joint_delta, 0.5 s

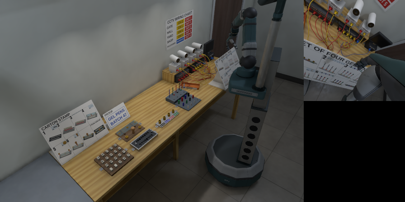R joints 66 22 103 42 -32, 255 -449 334, -42 16 -89, 72 -55 -44, 96, tips 15 -12 123, 22 106 124, 4 106 125. Torso joints 740. Base. Camera -68 1667 1243, 41 -69 -59, -88 -47 -6

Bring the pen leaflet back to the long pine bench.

R576431677301711500t500500500m500500500 B500500500
